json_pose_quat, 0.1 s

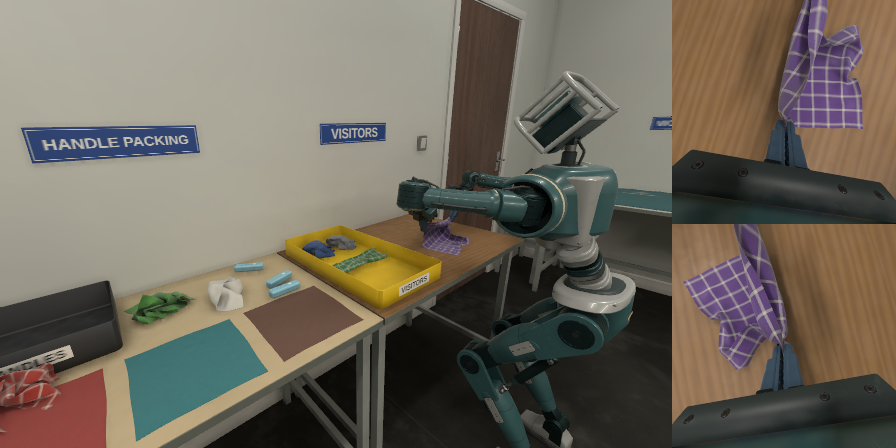R 470 -111 866, 16 39 -91, 99 -6 14, 3. L 464 107 869, 15 -38 -91, -99 -5 -14, 2. Base. Camera -278 1157 1287, 75 -58 -30, -62 -79 -2
{"right": {"position": [0.470, -0.111, 0.866], "rotation": [0.086, -0.701, -0.680, -0.195], "gripper": 0.003}, "left": {"position": [0.464, 0.107, 0.869], "rotation": [0.087, 0.698, -0.685, 0.192], "gripper": 0.002}, "base": [0.000, 0.000, 0.000]}

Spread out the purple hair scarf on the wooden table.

{"right": {"position": [0.492, -0.111, 0.848], "rotation": [0.074, -0.703, -0.681, -0.189], "gripper": 0.005}, "left": {"position": [0.486, 0.106, 0.851], "rotation": [0.078, 0.699, -0.685, 0.189], "gripper": 0.000}}
